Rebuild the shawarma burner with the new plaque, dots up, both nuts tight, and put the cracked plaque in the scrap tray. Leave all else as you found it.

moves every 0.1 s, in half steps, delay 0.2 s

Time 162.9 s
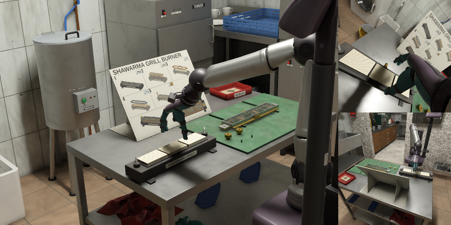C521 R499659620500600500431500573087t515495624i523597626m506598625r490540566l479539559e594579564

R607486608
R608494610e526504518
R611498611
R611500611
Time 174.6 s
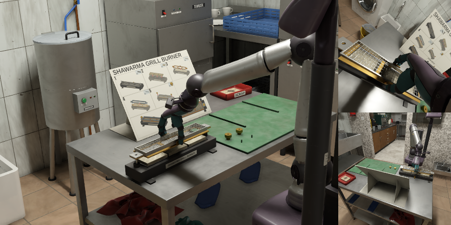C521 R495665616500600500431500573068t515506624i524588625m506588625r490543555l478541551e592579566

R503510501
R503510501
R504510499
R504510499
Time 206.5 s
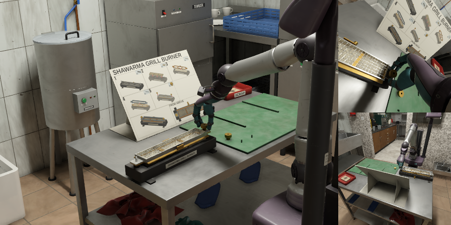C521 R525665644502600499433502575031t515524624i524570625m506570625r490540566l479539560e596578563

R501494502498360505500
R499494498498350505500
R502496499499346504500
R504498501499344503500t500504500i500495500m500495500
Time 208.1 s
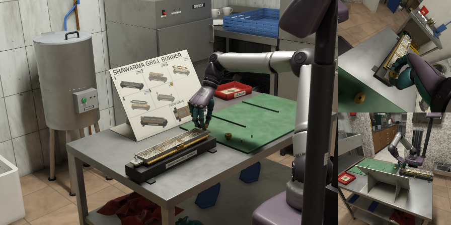C521 R525665644500600500428500431018t513529624i524562625m506563625r490540563l479539556e606600607

R502500499500654500500t504514496r500501497l500500498
R504500501501652502500
R504500501503636501500t505514496i498494498r500501498l500501498
R504500501503618501500
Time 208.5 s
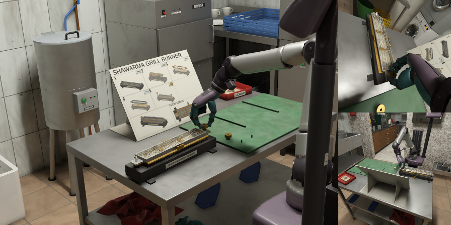C521 R525665644501600499400501503018t513529624i524561625m507562625r490540559l479540553e607586584

R504498499503602501500
R504498499503594501500r500501499l500501499
R503498497503590501500
R501498497503590501500
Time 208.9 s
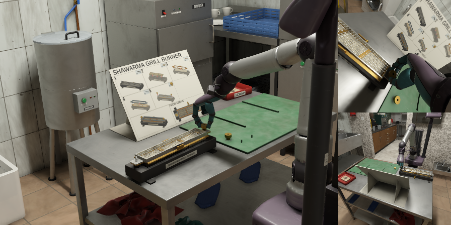C521 R525665645501600499423502564018t515529624i524562625m507562625r490541557l479541552e598579566

R501498497503590501500i499492498r499501499e463498481
R502500499503598501500
R502498499503608501500
R502498499503620501500
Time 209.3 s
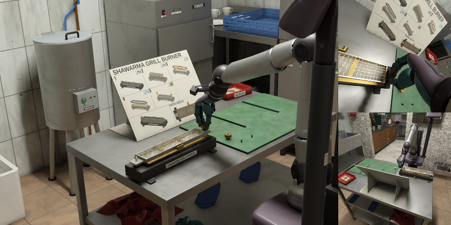C521 R525665644501600499461502592018t515529624i524563626m506562625r490542556l478542551e593578560

R502498499504634499500
R502498499504644499500
R500498500503650497500
R502498499503652497500
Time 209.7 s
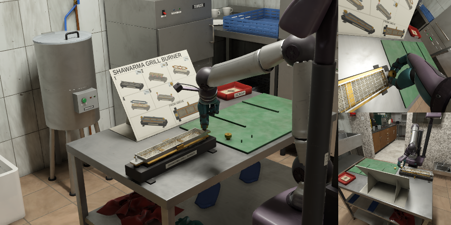C521 R525665644499600498519502598018t516529624i524563626m507562625r490542556l478542551e585579564

R502498499501652497500
R502498499501634497500
R502498499501598497500
R502498499501564497500t501507499i499497499m500497499
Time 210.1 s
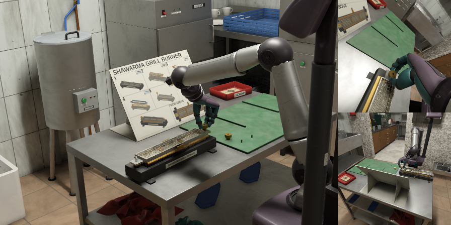C521 R525665644499600499583501556018t515529624i524562626m506562625r490542556l478542551e570585575

R502498499500542500500t501500500i500499500m500499500
R502498499500528500500t500498500i500502500m500502500
Rt501496500i500504500m500504500
Rt500495500i500508500m500507500r500499502l500499501
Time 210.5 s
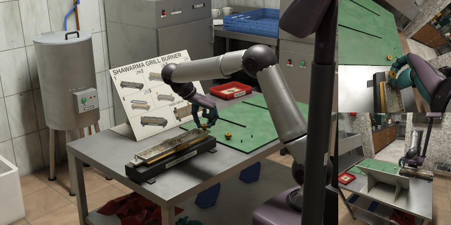C521 R525665644500600500599500514020t515528624i524562626m507562625r490542556l478542551e562591581

Rt500497500m500506500r500498506l501497503
Rt500499500i500504500m500503500r500500505l500499504
Ri499500500r500500503l500499503
Rr500500502l500501504
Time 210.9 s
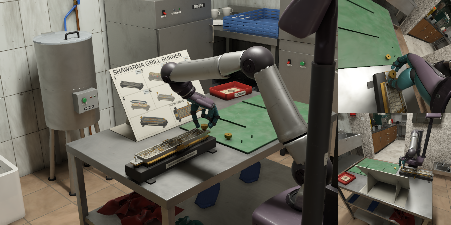C521 R525665644500600500600500507031t515523624i524570626m507569625r490541558l478540552e561592582

R502500499501476502500r500500502
R502500499501432502500r500500502
R502498499501388502500r500500502l500500501
R502498499500360500500r500500502
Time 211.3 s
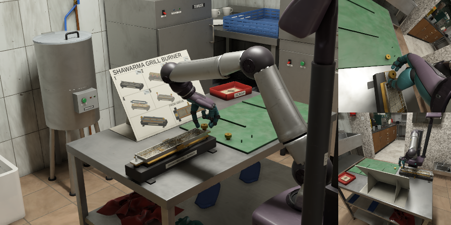C521 R525665644500600500600500509032t515523624i523570626m507570625r490541562l478540557e561592582

R502498499500348500500
R502498499502344499500r500500501l501500501
R503498497502348499500r500499501
R502498495502356499500l501499501
